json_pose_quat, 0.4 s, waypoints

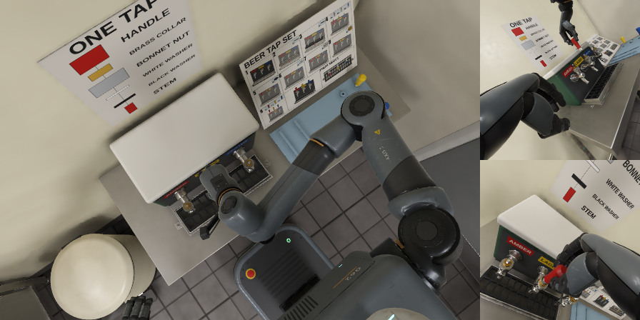R 457 14 1095, 0 0 -100, 99 -16 0, 17, tips 17 29 123, 25 62 124, 6 62 124, -14 42 57. L 330 371 976, 37 -39 -85, -61 59 -53, 22, tips 17 -27 123, 25 -66 124, 6 -66 125, -14 -66 121. Base. Camera 316 44 2107, 15 -13 -98, -65 -76 0
{"right": {"position": [0.457, 0.014, 1.095], "rotation": [0.003, 0.762, 0.647, 0.000], "gripper": 0.017, "thumb": [0.017, 0.029, 0.123], "index": [0.025, 0.062, 0.124], "middle": [0.006, 0.062, 0.124], "ring": [-0.014, 0.042, 0.057]}, "left": {"position": [0.330, 0.371, 0.976], "rotation": [0.100, -0.371, 0.886, -0.260], "gripper": 0.022, "thumb": [0.017, -0.027, 0.123], "index": [0.025, -0.066, 0.124], "middle": [0.006, -0.066, 0.125], "ring": [-0.014, -0.066, 0.121]}, "base": [0.000, 0.000, 0.000]}

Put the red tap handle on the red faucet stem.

{"right": {"position": [0.469, 0.091, 1.093], "rotation": [0.000, 0.739, 0.674, 0.004], "gripper": 0.002, "thumb": [0.018, 0.038, 0.121], "index": [0.025, 0.058, 0.123], "middle": [0.006, 0.058, 0.123], "ring": [-0.013, 0.042, 0.057]}}
